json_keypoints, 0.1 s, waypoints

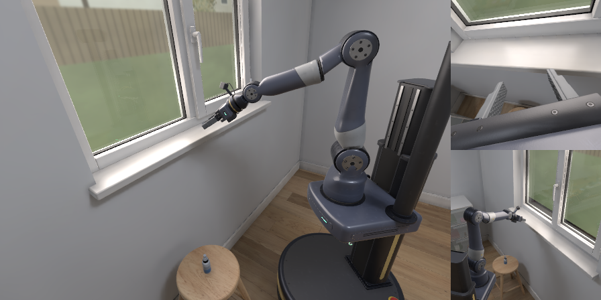R 556 -206 1090, 78 -32 -54, -38 -93 1, 70. Camera 569 665 1395, -7 -89 -45, -99 12 -8
{"arm": {"points": [462.7, -167.4, 1155.4, 573.0, -163.8, 1090.1, 539.1, -247.5, 1090.6]}}

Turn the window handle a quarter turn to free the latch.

{"arm": {"points": [454.3, -201.7, 1210.9, 572.1, -212.4, 1161.4, 530.3, -292.5, 1161.8]}}
